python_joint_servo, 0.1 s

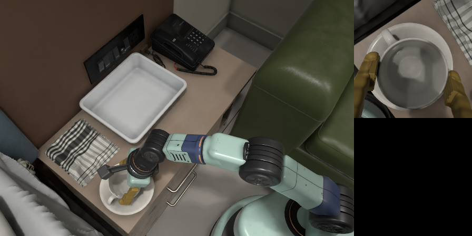R joints -51 48 67 11 45 153, 322 375 69, 12 36 -92, 95 -31 0, 85. Torso joints 299. Camera 64 370 811, 45 -23 -86, -39 -92 4
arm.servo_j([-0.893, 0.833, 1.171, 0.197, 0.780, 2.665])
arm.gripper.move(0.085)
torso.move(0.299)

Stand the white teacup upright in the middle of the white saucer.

arm.servo_j([-0.894, 0.834, 1.174, 0.196, 0.776, 2.665])
arm.gripper.move(0.100)
